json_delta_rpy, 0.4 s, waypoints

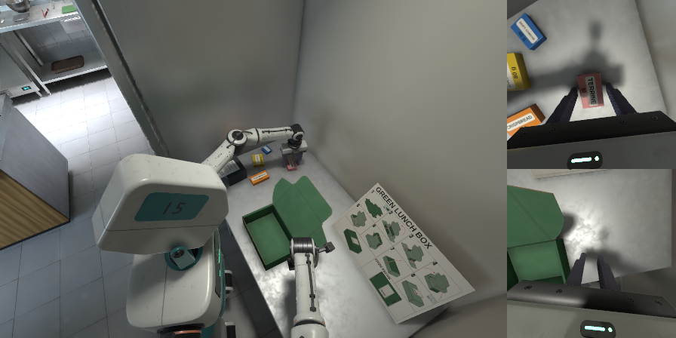R 417 -30 151, 11 0 -99, 0 -100 0, 29. L 524 580 16, -1 7 -100, 100 5 0, 70. Base. Camera 254 -254 1066, 4 62 -78, 99 -12 -4

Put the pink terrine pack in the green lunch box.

{"right": {"position": {"x": 0.1, "y": -0.1, "z": -0.2}}, "left": {"position": {"x": 0.0, "y": 0.0, "z": 0.2}, "grip": 0.50}}
